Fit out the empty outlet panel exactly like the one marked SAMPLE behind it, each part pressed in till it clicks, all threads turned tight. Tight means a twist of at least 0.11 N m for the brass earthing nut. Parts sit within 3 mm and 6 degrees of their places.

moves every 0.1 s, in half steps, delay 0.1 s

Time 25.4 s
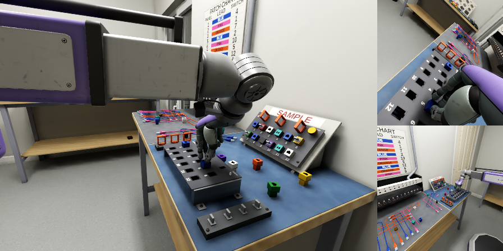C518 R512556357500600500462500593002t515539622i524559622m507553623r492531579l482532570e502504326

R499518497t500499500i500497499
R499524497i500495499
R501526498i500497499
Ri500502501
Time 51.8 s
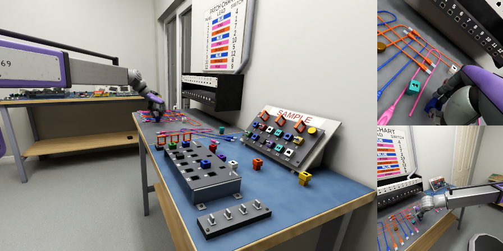C518 R458559487500600500595500532015t516533621i524563623m506563623r492531577l482532569e427507450

R518424434498470495500t501516494r500499496l502499496
R524426408498460495500m499490496r500499496l501499496
R530446387499454493500r500499496l501499496
R535472376499450493500r500499496l501499496
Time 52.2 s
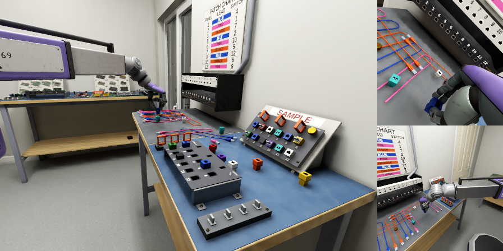C518 R463546472504600499584497554014t516534621i524563623m506563623r492530572l484530563e431496430

R536490372499448493500r500499496l501500497
R536496372500448494500
R535498372501446492500m500491496r500499496l500500498
R535500370501446492500
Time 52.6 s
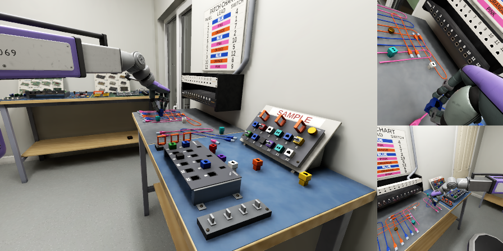C518 R470544447509600501559493580014t515534621i524563623m506562622r492529569l484530560e440496399

R536498372501446492500r500499496l500501498
R538498373501444492500
R540498374503444493500
R545500373503444493500r500501498
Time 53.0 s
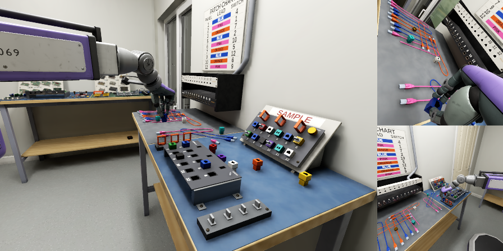C518 R477544423513599507526489596014t515534621i524563623m507562622r492528566l483531557e451497372

R548500375505444493500
R552500376504446495500
R548502375504448495500r499500497
R541506372503452497500
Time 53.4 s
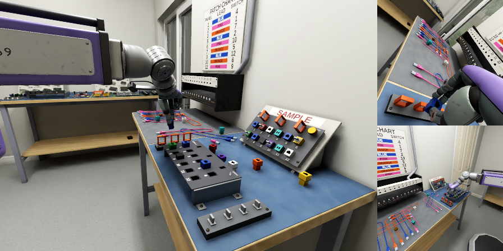C518 R486544399514598516490485598014t515534621i524563623m507562622r492529565l483531557e465498350

R527520375503456497500
R514532389503462499500
R507540419500472500500
R508538449498482499500
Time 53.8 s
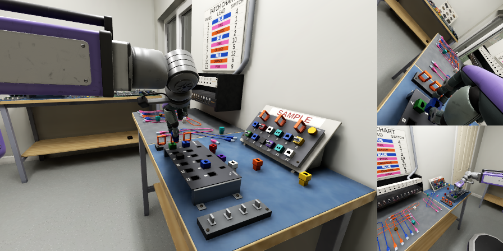C518 R490549379511597523465482592014t515534621i524563623m507562622r492528564l483531557e475503333

R505524476497490501500
R502510490
hold
hold
